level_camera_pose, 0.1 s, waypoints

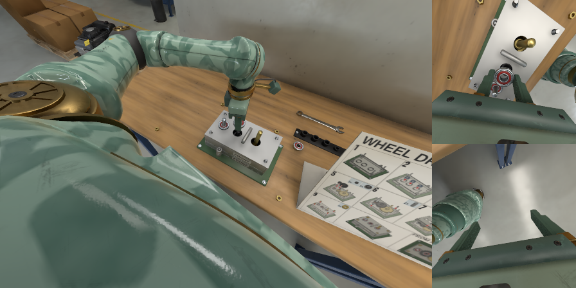R 445 409 -355, 0 100 -1, 77 -1 -64, 110. L 81 390 313, 11 99 -2, -28 1 -96, 40. Base. Head 40 60. Camera 539, 0 87 50, 100 0 0
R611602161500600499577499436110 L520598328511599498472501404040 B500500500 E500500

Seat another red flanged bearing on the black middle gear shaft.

R611602161501600500576499435110 L520599326511599497471500404030 B501500500
